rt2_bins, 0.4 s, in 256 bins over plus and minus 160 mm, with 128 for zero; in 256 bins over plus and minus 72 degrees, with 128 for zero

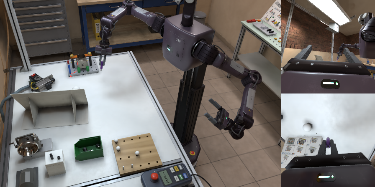R 478 -333 238, 29 16 -94, -85 49 -18, 14. L 250 445 319, 45 -69 57, -84 -55 0, 110. Base. Camera 1158 1049 1282, -45 -61 -65, -82 57 3

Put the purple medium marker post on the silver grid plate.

0 123 41 129 116 124 132 240 128 127 128 128 128 128 0 128 128 128
